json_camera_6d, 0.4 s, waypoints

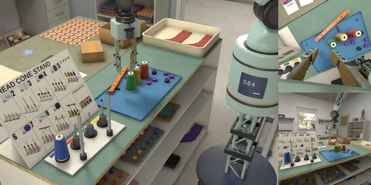R -66 -125 1610, -2 85 53, 90 -22 38, 59. Base. Camera 931, 1 -84 -54
{"arm": {"position": [-0.066, -0.125, 1.610], "rotation": [-0.440, -0.482, 0.758, 0.898, -0.219, 0.382], "gripper": 0.059}, "base": [0.000, 0.000, 0.000]}

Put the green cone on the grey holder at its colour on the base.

{"arm": {"position": [-0.043, -0.136, 1.660], "rotation": [-0.388, -0.504, 0.772, 0.922, -0.203, 0.331], "gripper": 0.059}, "base": [0.000, 0.000, 0.000]}
